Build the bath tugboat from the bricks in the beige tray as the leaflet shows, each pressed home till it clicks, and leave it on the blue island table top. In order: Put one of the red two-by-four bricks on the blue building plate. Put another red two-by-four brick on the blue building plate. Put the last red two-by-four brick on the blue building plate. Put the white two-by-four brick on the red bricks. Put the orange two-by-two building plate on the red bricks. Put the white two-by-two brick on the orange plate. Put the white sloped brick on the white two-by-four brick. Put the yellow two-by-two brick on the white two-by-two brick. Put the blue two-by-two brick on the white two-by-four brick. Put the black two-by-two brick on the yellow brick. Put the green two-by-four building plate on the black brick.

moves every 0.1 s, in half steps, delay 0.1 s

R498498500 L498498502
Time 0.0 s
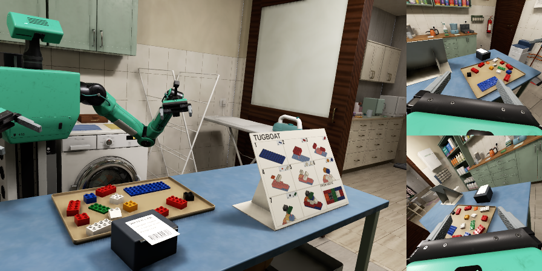C511 R381550449594526479470533410110e243562439 L473543566514529405402518491110e425591672

B504499494
B513497479
B523494462
B529492452
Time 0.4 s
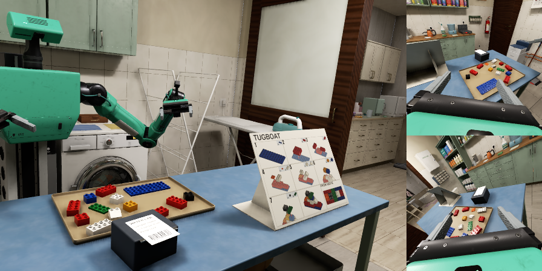C511 R377549444593526474466533412110e241562438 L474542557510528405402518495110e429591667

B529491451
B524493460
L492494506 B514496477
hold
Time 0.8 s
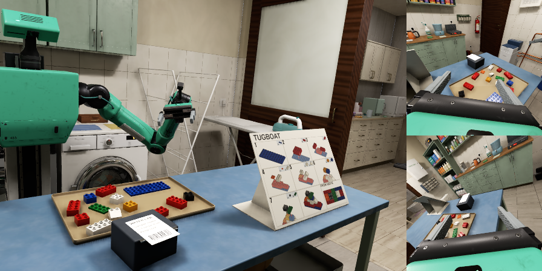C511 R364550424589527463456534417110e228562438 L475543523497529404402517508110e445591639

R499494510
hold
hold
hold
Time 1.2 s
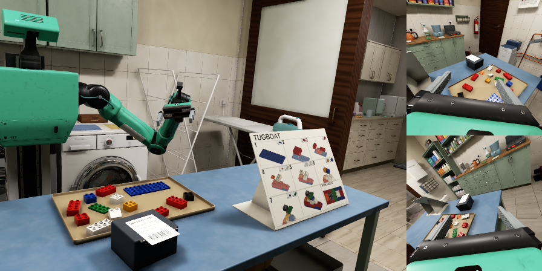C511 R363549425589527462455533417110e226562439 L474543524497528404402517509110e446591637

hold
hold
hold
hold
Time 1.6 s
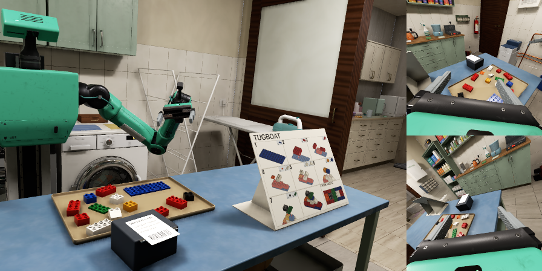C511 R364550425589527463455533417110e226562438 L474543523497529404402517509110e446591637

L500498500
L508494497502496502500
L521488491504492504500
L541480479508486505500
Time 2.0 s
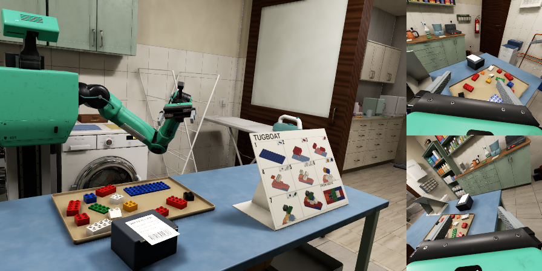C511 R364550424589527463455533417110e226562438 L476542523498530404402516507110e447590637

L560472470513480509500
L572466465517474511500
L576464463517472513500
L572464465517472511500e555394482
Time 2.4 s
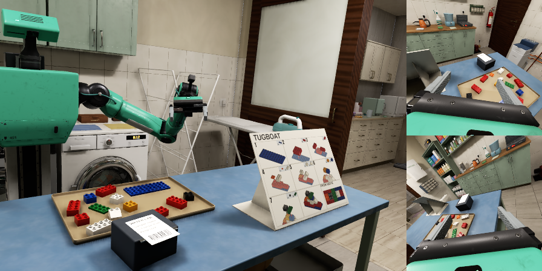C511 R364550424589527462455533417110e226562438 L490537515510540409401509493110e458574635

L568468472515474509500e544416469
L566470474513476509500e538456439
L570468470515474511500e538480407
L574466463517472513500
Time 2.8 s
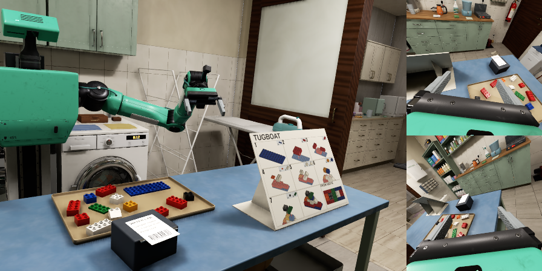C511 R364550425589527462455533417110e226562438 L505530509523551417403503475110e468557628

L578462461519470513500
L580462461519470513500
L580460461519470513500
L580460461519468511500
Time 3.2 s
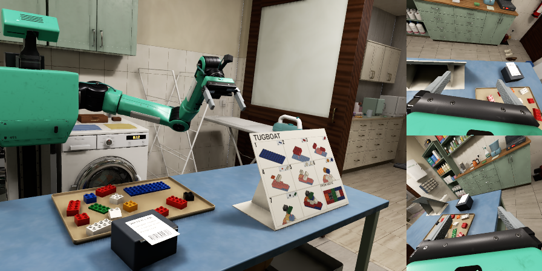C511 R364550424589527462455533417110e226562438 L523523500534565431411498455110e475551604

L580458461519468511500
L578460461519470513500
L570462466519472511500
L560466470517474509500
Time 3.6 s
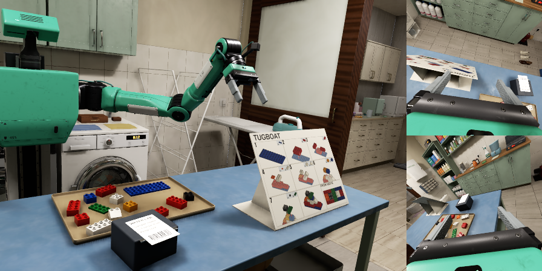C511 R364550424589527462455533417110e226562439 L541515492540577450424498436110e476535579

L543474479510480505500
L523482487506488502500
L510490495
hold
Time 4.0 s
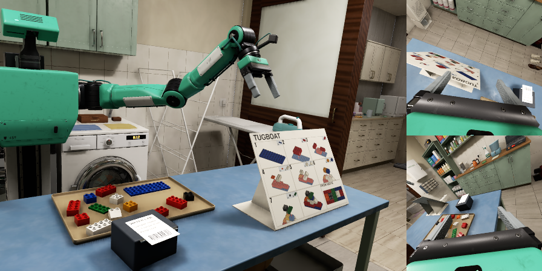C511 R364550424589527463455533417110e226562439 L550510488542582461432500427110e472518564

L498500500500500500500
L498500500
hold
hold
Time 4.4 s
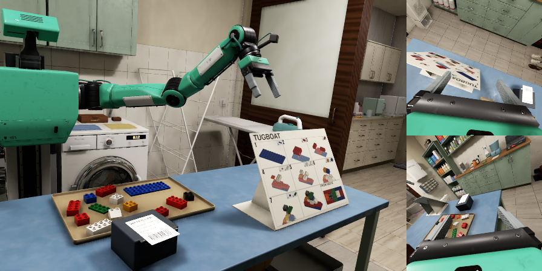C511 R364550424589527463455533417110e226562439 L550510488542582461432500426110e471517563

hold
L496498504
L496496504
L496496504
hold
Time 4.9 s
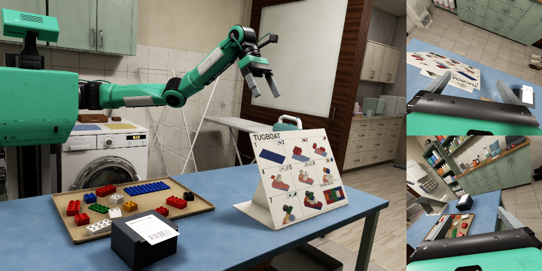C511 R364550424589527463455533417110e226562439 L550510488542582461432500426110e471517563

hold
hold
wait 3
L488506499502504500460
L476516494502510500460
